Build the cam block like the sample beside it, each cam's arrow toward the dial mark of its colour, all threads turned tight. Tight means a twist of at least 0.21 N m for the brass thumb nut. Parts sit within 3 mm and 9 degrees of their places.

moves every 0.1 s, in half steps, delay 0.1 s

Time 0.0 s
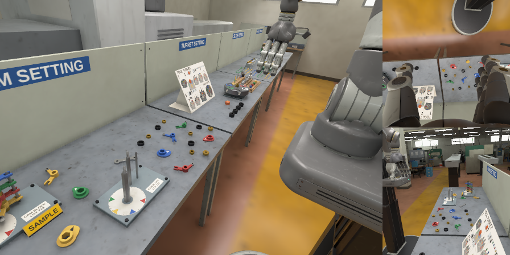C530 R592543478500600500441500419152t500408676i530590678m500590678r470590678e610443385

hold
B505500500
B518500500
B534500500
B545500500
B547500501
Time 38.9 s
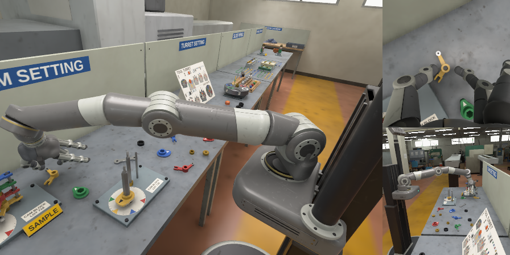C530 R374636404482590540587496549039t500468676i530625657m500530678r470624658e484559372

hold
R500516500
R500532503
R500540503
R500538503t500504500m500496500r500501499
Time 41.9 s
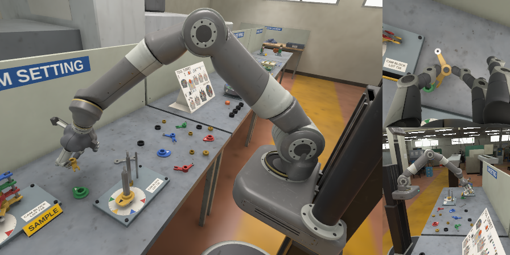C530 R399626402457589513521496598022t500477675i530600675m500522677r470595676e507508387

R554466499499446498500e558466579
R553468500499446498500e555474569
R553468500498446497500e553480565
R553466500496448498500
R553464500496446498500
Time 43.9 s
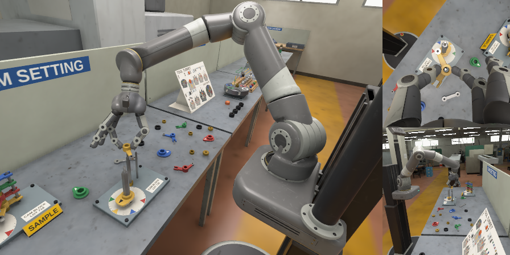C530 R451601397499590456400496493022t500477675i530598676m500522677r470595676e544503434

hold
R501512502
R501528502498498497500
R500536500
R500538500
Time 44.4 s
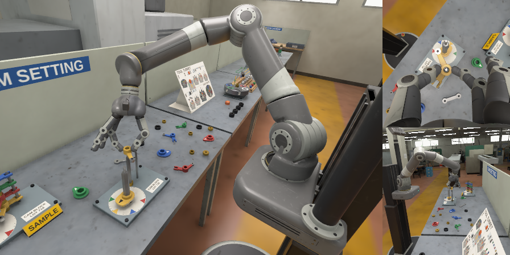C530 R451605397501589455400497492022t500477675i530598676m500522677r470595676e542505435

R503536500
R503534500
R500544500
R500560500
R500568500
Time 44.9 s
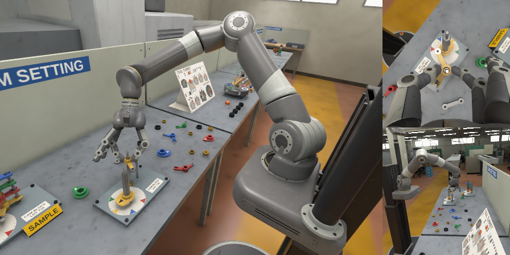C530 R451617397501589455400497492022t500477675i530598676m500522677r470595676e539510438

R500570500e480538520
R500570500
R500566500
R500552500
R500534500t500515495i500500499m500478492
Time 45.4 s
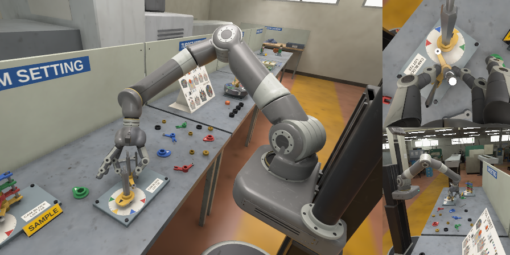C530 R451636397502589455400498492022t500477675i530598676m500521677r470595676e532520443

R502516499t500507498i500500499m500490497
Rt500499500i500501500m500501500
R500500500t500498500i500501500m500502500
R500500500t500497500m500502500
Rt500496500m500503500
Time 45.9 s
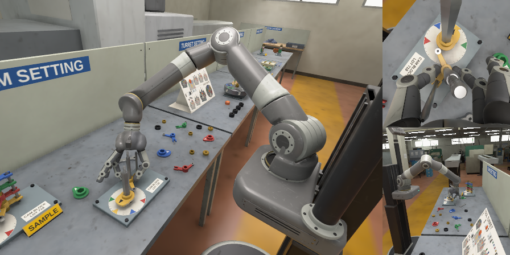C530 R451639397501589455400497492026t500475675i530599675m500524678r470595676e531523443

Rm500503500
Rt500497500i500506497r500507497
Rt500498500i500515491m500502500r500517491
R500482500t500498500i500520487r500517490
R500458500i500517487r500516489
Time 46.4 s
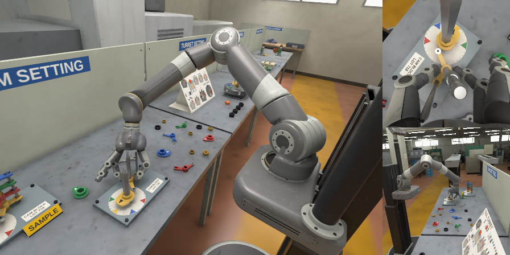C530 R451639397501589455400497492033t500471676i530607670m500527678r470605671e531523443

R500432500i500511491m500501500r500515489
R500412500i500507494
R500402507i500505496r500507494e532454483
R499402516503500500500t500498500m500502500r500503497e533456480
R497418542507500500500t500494500m500506500e525464481
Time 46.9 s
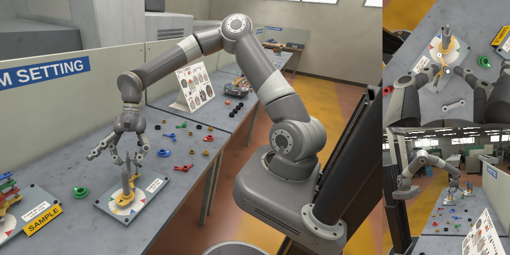C530 R451617398501590456400497492035t500470676i530624658m500528678r470623659e537512439

R495444572513500497500i500501499e515476486
R492484595517500499500
R492522605518500501500
R492542605520500500500
R492548605520500500500
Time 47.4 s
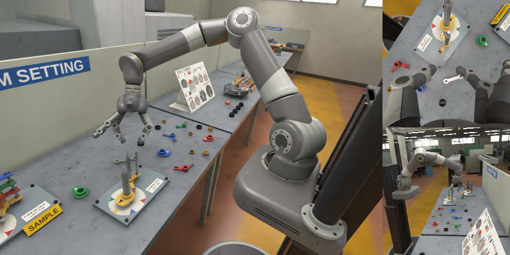C530 R450611421500595469400498492047t500464676i530625657m500534678r470624657e541507437

R491548603520500500500
R492548605521500501500
R492550605521502501500
R492550602521502501500e481534515
R491550600521500501500e482536516
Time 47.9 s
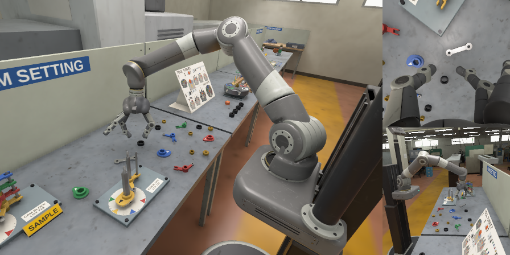C530 R448624450500599486400499493047t500464676i530625657m500534678r470624657e536514440

R493548599521500501500e480534513
R494544575517500499500e483530511
R496542538510498500500e488524507
R498530514
R499512506504500502500
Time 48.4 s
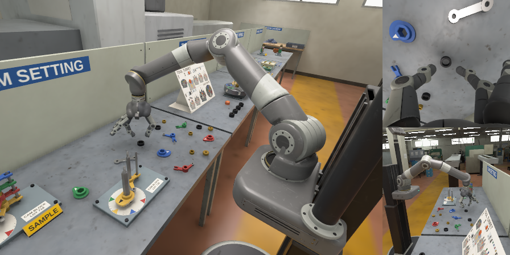C530 R446637469501600499400501492047t500464676i530625657m500534678r470624657e531524444

hold
hold
R500514497
R500530497
R502540499
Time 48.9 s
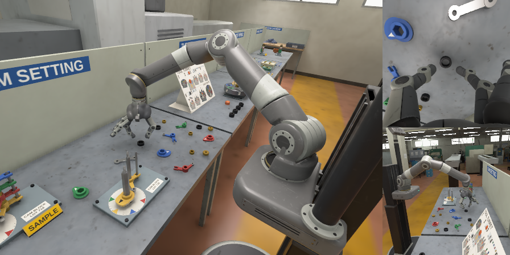C530 R446639470500600500400500493047t500464676i530625657m500534678r470624657e531524444

R500538500t500504500m500496500
R500532500t500512500m500489500
R500522500m500489500
R500510500t500501500m500499500
Rt500501499i500497502m500497499r500498502
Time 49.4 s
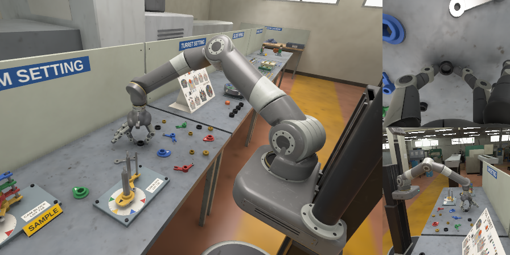C530 R446647470500600500400500493032t500471676i530625657m500527678r470624657e529529446

Rt500504498i500493506m500491497r500494505
Rt500506498i500493506m500490497r500493506
Rt500507498i500492506m500490497r500492506
Ri500492506r500492506
Ri500492506r500492506
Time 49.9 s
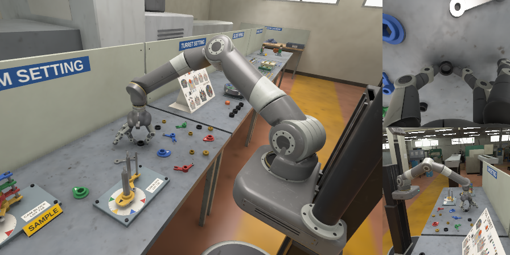C530 R446648470500600500400500493031t500471675i530616664m500526677r470616663e529529446

Ri500492505r500492505
Ri500492505r500492505
Ri500492505r500492505
Ri500492505r500492505
R500494500i500492504r500492504
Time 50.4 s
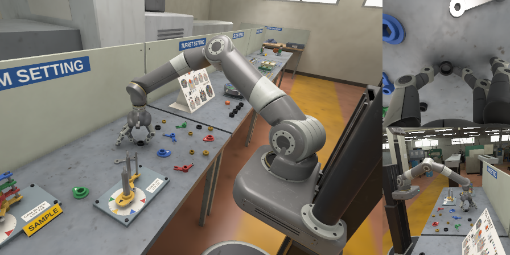C530 R446648470500600500400500493031t500471675i530604672m500526677r470605671e529529446

R500488500i500494503r500493503
R500480500i500495502r500495502
R501474494i500496502r500496502
R502460470
R505448441
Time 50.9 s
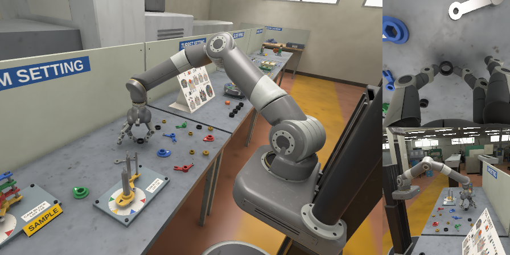C530 R446643469500600500400500493031t500471675i530596676m500526677r470596676e529527445

R507440417e518444471
R507438404
R508438403
R508436403
R507436401
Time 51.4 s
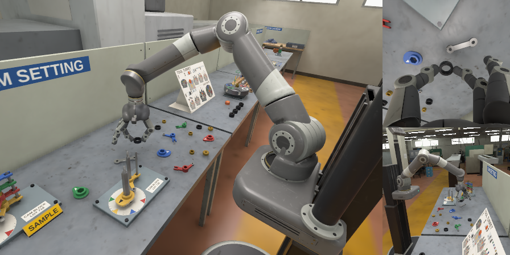C530 R448626445499600501400499493031t500471675i530594677m500526677r470594676e534511436

R507438401
R507436401
R507436401
R507436401e516464458
R508438403
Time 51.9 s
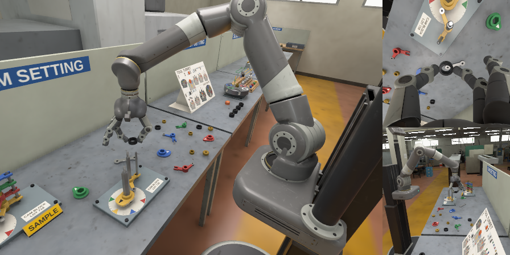C530 R450609417499600501400499493031t500471675i530594677m500526677r470594676e539496421

R508438403
R507438401
R507442401
R507454401
R507496414
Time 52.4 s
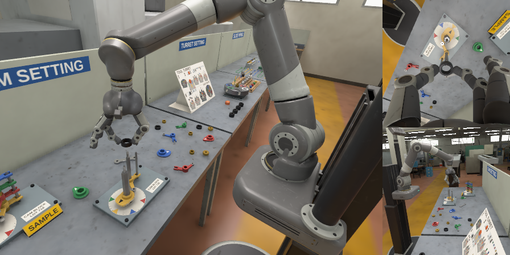C530 R453592390499600501400500493031t500471675i530594677m500526677r470594676e543487408

R505540431
R502556463497500500500
R500548487
R502526499
hold
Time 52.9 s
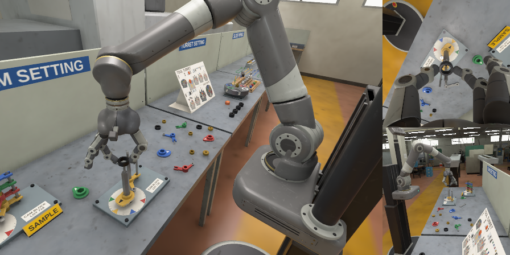C530 R454602377500600500400500493031t500471675i530594677m500526677r470594676e538489405

hold
hold
hold
R500518500
R500534500e483514513
R500540500
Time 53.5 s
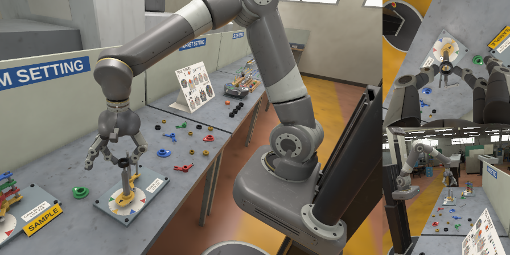C530 R454603377500600500400500493031t500471675i530594677m500526677r470594676e537489405

R500538500
R500538500
R500542500
R501556502
R500570500
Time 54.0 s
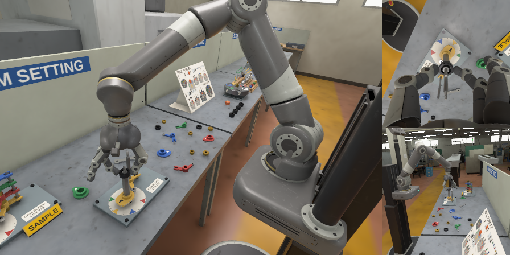C530 R453615377500600500400500493031t500471675i530594677m500526677r470594676e532493408

R500574500
R500568500
R501550502
R502530499t500505499m500493498e486516508
R501512502t500502500m500497500
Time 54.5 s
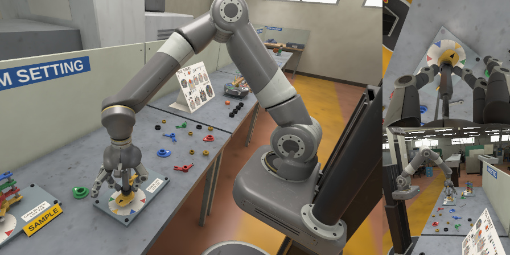C530 R453633377500600500400500493031t500471675i530594677m500526677r470594676e523501410

R501502502t500499500m500501500
Rt500498500m500502500
Rt500496500m500503500
Rm500503500
Ri500507497m500503500r500507497
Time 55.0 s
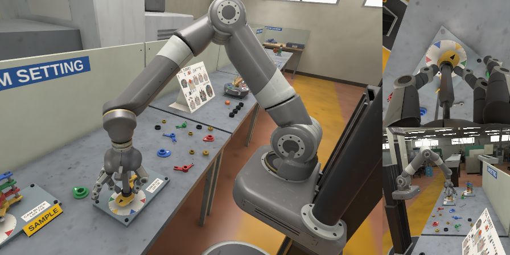C530 R454635377500600500400500493036t500469676i530594677m500528678r470594676e522502411

R500494500t500498500i500517491m500503500r500517491
R500474500i500517490r500517491
R500448500i500516490r500516490
R502422499t500499500i500514490r500514490
R501404502i500512491r500510492
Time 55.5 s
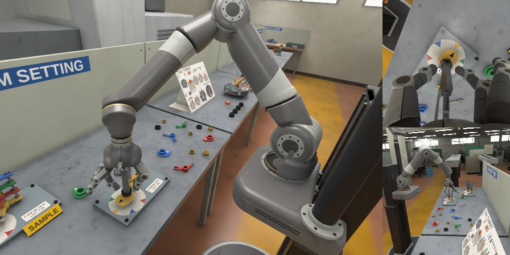C530 R453629377499600500400499493042t500466676i530612667m500532678r470612667e525499410

R504396505r500508493
R510398513500496500500t500498500i500504496m500502500e555462490
R525412536500488500500i500503497r500503497
R544432560499482498500i500504497
R558466579499478498500i500505496
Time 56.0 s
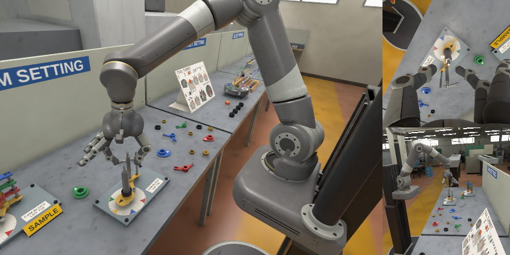C530 R456602381498600500401498488045t500465676i530621660m500533678r470624658e541487407

R566500593500474497500i500503497
R570524598502470499500
R570532598500470500500e554494521
R572532596500472500500i500503497
R570532598500472500500
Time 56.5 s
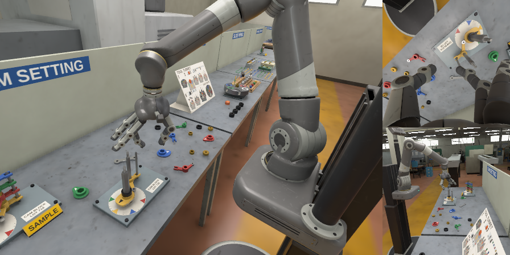C530 R474602405498600500407498463046t500464676i530622659m500534678r470624657e560482409

R568532594500472500500
R569534593502472499500
R570534595502472499500e542512538
R569532596500472500500
R570532595500472500500
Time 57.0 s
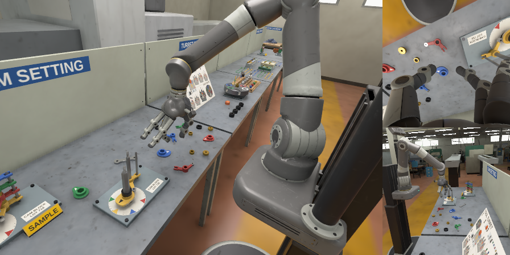C530 R493611432498600499421498439046t500464676i530622659m500534678r470624657e572483417

R570532595502472499500
R568532594502472499500
R569532596500472500500
R569532596500472500500e548534546
R569532596502472499500e547538545
